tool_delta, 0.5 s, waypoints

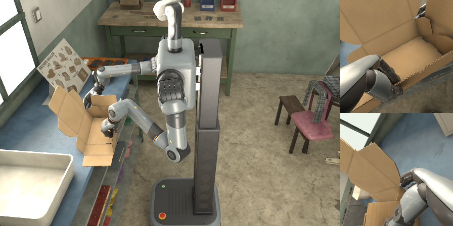R -478 1049 1458, 28 3 -96, -82 52 -22, 96, tips 18 -12 122, 29 107 123, 6 107 125, -18 107 121. L -324 1093 1268, 24 93 29, 97 -24 -5, 0, tips 17 -37 123, 24 -51 125, 6 -52 124, -13 -51 120. Base. Camera 1981, -1 61 79, 100 2 0

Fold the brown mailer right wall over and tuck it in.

R498493504500499494500t499501500i500499500m500500500r500499500 L500497498493499497500t505470486i499517492m500506497r500504498 B500500500
